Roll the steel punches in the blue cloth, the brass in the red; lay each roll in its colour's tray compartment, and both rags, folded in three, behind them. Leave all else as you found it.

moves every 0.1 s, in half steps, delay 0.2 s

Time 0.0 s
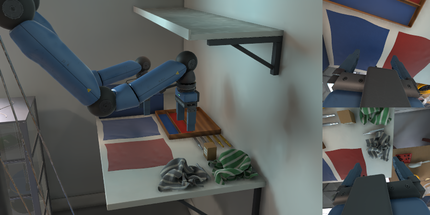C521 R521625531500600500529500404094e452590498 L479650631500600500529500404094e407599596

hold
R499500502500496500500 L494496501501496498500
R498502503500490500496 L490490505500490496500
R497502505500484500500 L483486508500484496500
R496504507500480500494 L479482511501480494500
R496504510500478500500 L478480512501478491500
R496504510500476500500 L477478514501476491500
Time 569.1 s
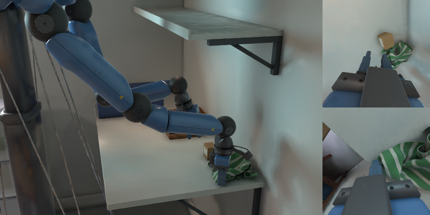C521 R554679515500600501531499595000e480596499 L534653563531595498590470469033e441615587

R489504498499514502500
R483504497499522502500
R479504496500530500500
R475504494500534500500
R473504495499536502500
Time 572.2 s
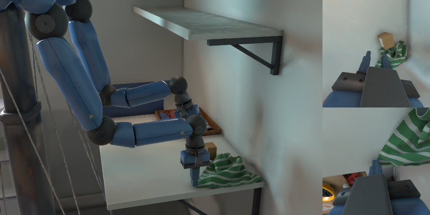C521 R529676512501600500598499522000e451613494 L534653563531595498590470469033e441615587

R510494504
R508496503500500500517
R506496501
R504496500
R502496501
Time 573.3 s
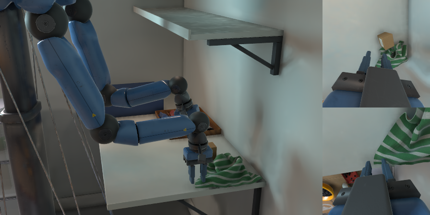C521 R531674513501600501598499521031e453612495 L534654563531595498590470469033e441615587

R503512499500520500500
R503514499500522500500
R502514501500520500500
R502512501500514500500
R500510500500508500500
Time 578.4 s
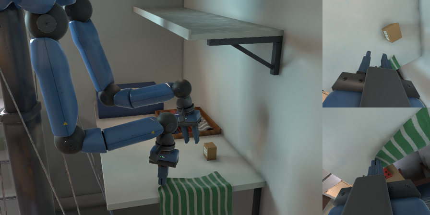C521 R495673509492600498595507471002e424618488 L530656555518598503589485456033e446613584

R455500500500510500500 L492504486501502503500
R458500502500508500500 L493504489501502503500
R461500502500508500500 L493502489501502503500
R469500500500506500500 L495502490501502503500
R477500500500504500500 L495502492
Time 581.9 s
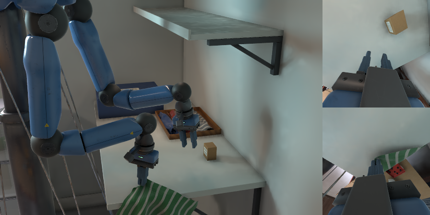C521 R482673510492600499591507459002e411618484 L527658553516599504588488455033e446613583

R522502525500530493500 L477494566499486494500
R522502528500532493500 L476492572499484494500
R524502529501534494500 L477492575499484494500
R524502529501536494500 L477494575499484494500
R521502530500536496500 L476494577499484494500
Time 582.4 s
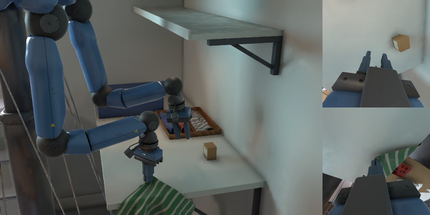C521 R488674517498600500576502434002e416618485 L521656571520598504593482467033e435617590

R517504529501534498500 L476494577498484496500
R515502533501534498500 L477496575498484496500
R513502536501534498500 L477498571498484496500
R512500538500536500500 L479498564498484496500
R509502539502536501500 L480500563498486496500
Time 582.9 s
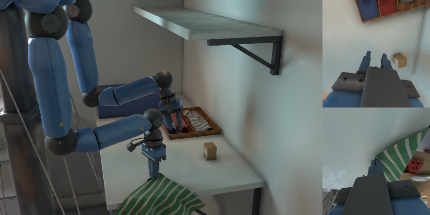C521 R492675526501600500550500413002e422618488 L515654592524597505596478482033e424618594

R509502541500536500500 L479500564498486496500
R508502543500534500500 L477500566498484496500
R508500543500534500500 L477500566498484499500
R506500544500534500500 L479500564497484498500
R503500544500534500500 L479500564498484496500
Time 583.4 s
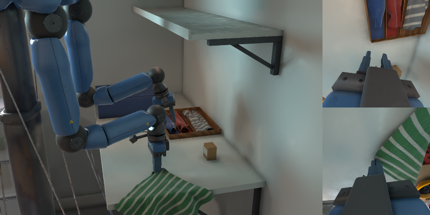C521 R495676538500600500515500401002e428618492 L508654611526596505597474498033e417618595

R501500543503532499500 L478500562498484496500
R501500543503532499500 L480498558497484498500
R500500545500532500500 L482498555497486498500
R499502547500530500500 L484500551498488499500
R500500549502530501500 L486500545498490499500
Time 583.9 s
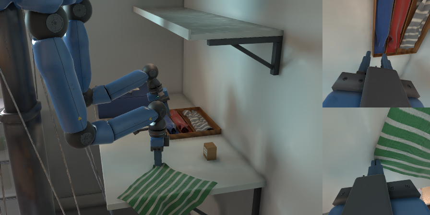C521 R495676549500600500487500401002e434617498 L503654626528596506595472512033e415618594

R497500550502532501500 L487500539498490499500
R496500552500530500500 L489500529498492499500
R496500552500528500500 L493498519
R495498549500528500500 L495498511500498500500
R496500545500526500500 L498500503
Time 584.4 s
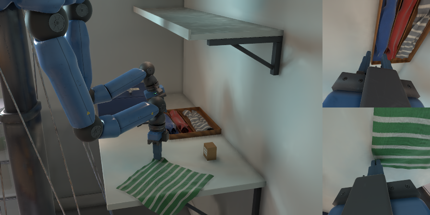C521 R495676565500600500457500410002e439614506 L500654636528596506594471520033e416618594

R498500541502524501500
R497500536503522499500
R498498529501516498500
R498500522500512500500
R499498513
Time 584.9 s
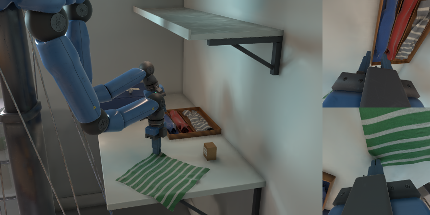C521 R494676575500600500441501419002e442612513 L500654636528596506594471520033e416618594

R498500503500502500500
hold
hold
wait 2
B500500501
B500500511
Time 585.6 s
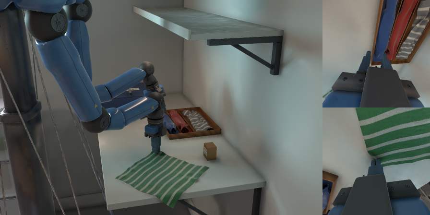C521 R493676576500600500439500421002e443611514 L500654636528596506594471520033e416618594

B500500527
B501500544
B501500555
B501500560
B501500556
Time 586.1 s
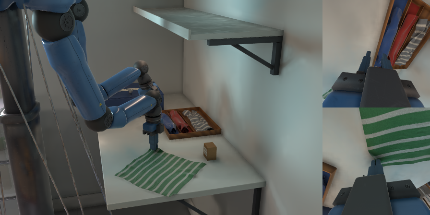C521 R488676589500600500451500413002e446611519 L485654650527596510590471533033e410618595

B501500545
B500500528
B500500510
hold
hold
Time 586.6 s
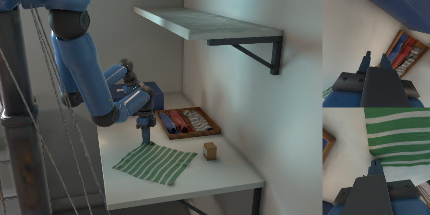C521 R482676599500600500462500408002e449611526 L472654659526596513585471544033e402618596

hold
hold
hold
R500504500 L498500499502504501500
R500508500 L499500497502510501500
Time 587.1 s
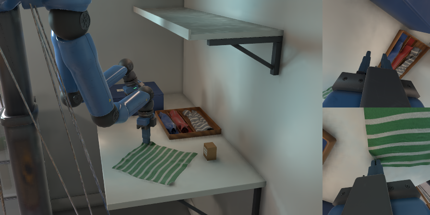C521 R482676599500600500461500408002e449611526 L472654659526596513585471543033e402618596

R500510500 L500500496501512503500
R500510500500500500510 L499500497502512504500
R501506503501500498507 L499500497502514504500
R503500507501500498514 L499500497502516504500
R502498508 L499500497503518502500
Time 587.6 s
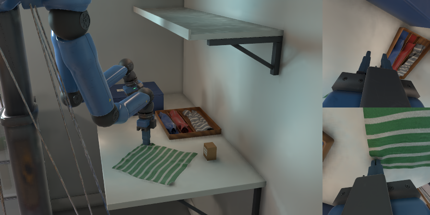C521 R482679599501600501461501408002e449611526 L472655658525596512590473533033e402618596

R504496509500498500506 L499500494503518502500
R504488505499496497500 L499500494502518504500
R503478499499494497507 L499502494502518504500
R501470498500488500500 L499502494502520504500
R503464499500482500500 L499500494502520504500
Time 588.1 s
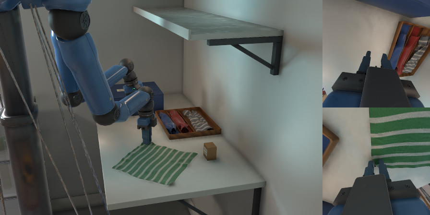C521 R483675600502600501465501406019e449611527 L472655657524597511596475515033e403618597

R504470500501478498500 L500500496502520504500
R507480497499478497500 L500500493502522504500
R511486493498476499500 L500500493502522504500
R517486492498474499503 L500502493504522505500
R521486489498470499500 L500502493504522505500
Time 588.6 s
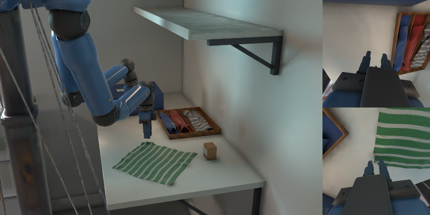C521 R485669600503600501483501401019e449611527 L472655655522597508598478496033e403618597

R522488488498468499500 L499502490502522504500
R524488484500466500500 L500502488502522504500
R528488482501466498500 L501502487504522505500
R531490481499464497500 L501502484504524505500
R532492480497464498500 L500502481502524504500
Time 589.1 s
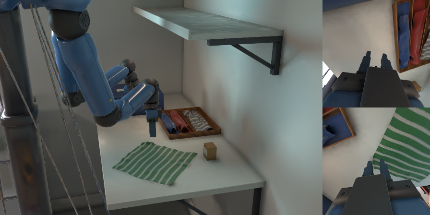C521 R491666596504600502514501401022e451611525 L472656653520598507595483475033e403618597

R532492480498464499500 L500504481501524506500
R533492481498464499500 L503504480501524506500
R531494481498464499500 L504504479502524504500
R531494481498464499503 L502504478502524504500
R531496481498464499500 L502504478504526505500
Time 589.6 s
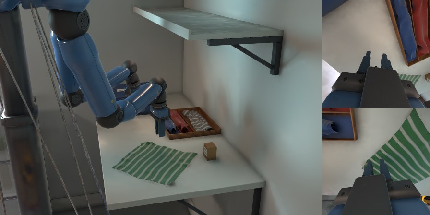C521 R500664591504600501547499412022e453611523 L472657647517598505588488453033e402618596

R531496481498464499500 L502504478503526507500
R529496483498464499500 L502504475501526506500
R528496485498464499500 L503506473501526506500
R528498485498466499500 L504506472501526506500
R526498485498464499500 L504506472500526504500
